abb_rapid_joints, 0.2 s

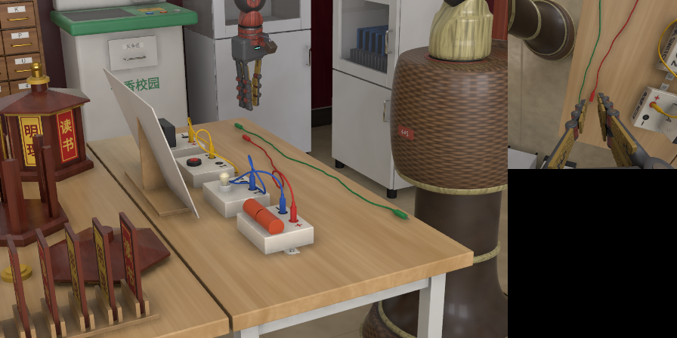R joints 20 -4 83 51 -9 50 61, 546 -225 903, -3 -12 -99, 96 26 -6, 22. Torso joints 257. Camera 1400 1476 1407, -42 -84 -35, -89 46 -3
MoveAbsJ [20.2,-4.1,82.8,51.3,-9.2,49.6,60.5], vmax, fine, tool0;
g_MoveTo 21.8;
Set_torso [257.1];

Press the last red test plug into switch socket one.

MoveAbsJ [22.9,0.5,83.8,48.9,-7.6,45.3,69.8], vmax, fine, tool0;
